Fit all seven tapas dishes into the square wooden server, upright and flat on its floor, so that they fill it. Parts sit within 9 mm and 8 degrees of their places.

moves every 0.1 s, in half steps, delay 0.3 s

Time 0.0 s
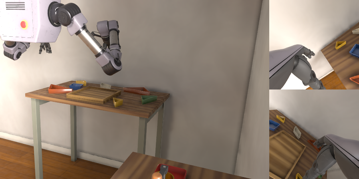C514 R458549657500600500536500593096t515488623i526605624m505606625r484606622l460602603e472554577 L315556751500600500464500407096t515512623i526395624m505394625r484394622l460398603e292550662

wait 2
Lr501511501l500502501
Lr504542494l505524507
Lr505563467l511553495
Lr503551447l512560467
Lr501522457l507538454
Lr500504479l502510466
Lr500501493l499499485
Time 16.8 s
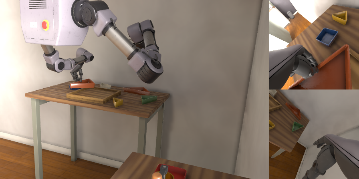C514 R522555580518597484553505585096t515488623i526605624m505606625r484606622l460602603e520546499 L399605702530594486586467462000t515461624i521447625m505447625r488458556l472461551e379562622

L500530500
L500530500
L500526502
L500520502
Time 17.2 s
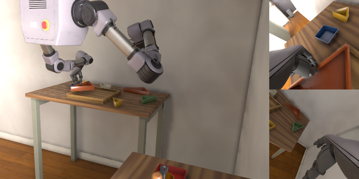C514 R522555580518597484553505585096t515488623i526605624m505606625r484606622l460602603e520546499 L399611702531594487586466462000t515461624i521447625m505447625r488458556l472461551e378563621

L500512502
L500506500
L500504500
Lt507463479m500516491r500499500l500499500
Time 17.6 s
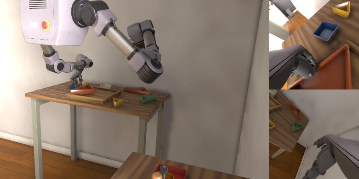C514 R522555580518597484553505585096t515488623i526605624m505606625r484606622l460602603e520546499 L399616702531594487586466462000t515461624i521447625m505447625r488458556l472461551e379563620

hold
hold
L500502502t503480492i499510496m500508496
Lt499500500i500501500m500501500r500501500l500501500
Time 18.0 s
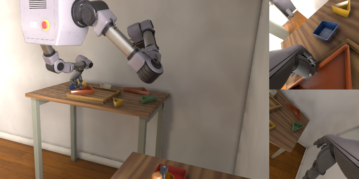C514 R522555580518597484553505585096t515488623i526605624m505606625r484606622l460602603e520546499 L399617702531594487586466462000t515461624i521447625m505447625r488457556l472460551e379563620

L500500500t500501500i500499500m500499500
hold
L500498500t500499500i500499500m500499500
L498494500t500500499i500499500m500498500
L498486502t500504499i501494500m500494500
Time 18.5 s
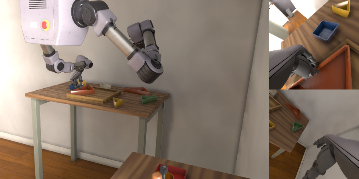C514 R522555580518597484553505585096t515488623i526605624m505606625r484606622l460602603e520546499 L399617702532594487586466462003t514464625i521445625m505446625r488458556l472461551e379563620

L500478502t500508499i501491500m500491500r500501505l500501504
L506462504500506500500t500511500i501489500m500489500
L515450509500514502500t500507500r500500506l500501505
L532454521502530504500r500501505l500501505
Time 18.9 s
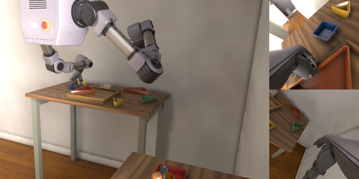C514 R522555580518597484553505585096t515488623i526605624m505606625r484606622l460602603e520546499 L398615702532594487586466462009t515465624i521442625m505442625r488458556l472461551e378563621

L554468532504548504500r500501504
L573484542504564506500r500501503
L581496547506572506500l500500501
L575504542508566505500
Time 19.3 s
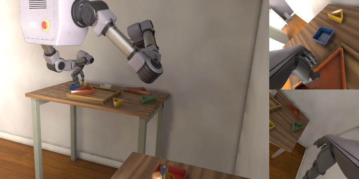C514 R522555580518597484553505585096t515488623i526605624m505606625r484606622l460602603e520546499 L403607705528595483580467449026t514474624i522433625m505433625r489460564l473462558e383560623

L558510533506554502500
L537514519504534502500
L521514512504518500500
L510510505502508500500
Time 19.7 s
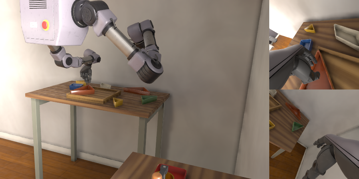C514 R522555580518597484553505585096t515488623i526605624m505606625r484606622l460602603e520546499 L418606713514596476549472418027t514474624i522433625m505433625r489460566l473463559e393553628

hold
hold
hold
B501499499
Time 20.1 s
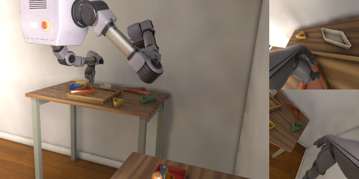C514 R522555580518597484553505585096t515488623i526605624m505606625r484606622l460602603e520546499 L422608715510597476538474411027t514474624i522433625m505433625r489460566l473463559e395552629

B503494491
B507483477
B512471459
B516459445
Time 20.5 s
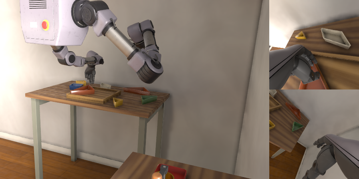C514 R522555579517597484554505584096t515488623i526605624m505606625r484606622l460602603e520546498 L423608716510597476538474411027t514474624i522433625m505433625r489460566l473463559e396552629

B518452434
B520446428
B520446427
B519449431
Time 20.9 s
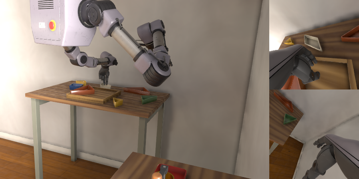C514 R543555558515597481565504576096t515488623i526605624m505606625r484606622l460602603e529546479 L464608708507597475525474407027t514474624i522433625m505433625r489460566l473463559e425552626

B516456439
B513465452
B509477468
B504490486
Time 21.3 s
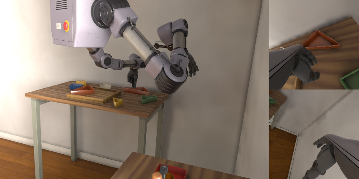C514 R566555525511597479579504561096t515488623i526605624m505606625r484606622l460602603e536546450 L518608686502597474506474404027t514474624i522433625m505433625r489460566l473463559e463552615

L494500506
hold
hold
hold
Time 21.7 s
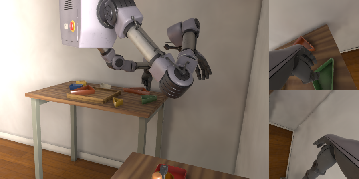C514 R571555514510597478582505557096t515488623i526605624m505606625r484606622l460602603e537546441 L532608678500597474500474403027t514474624i522433625m505433625r489460566l473463559e473552610

hold
hold
hold
L496514500i500501500
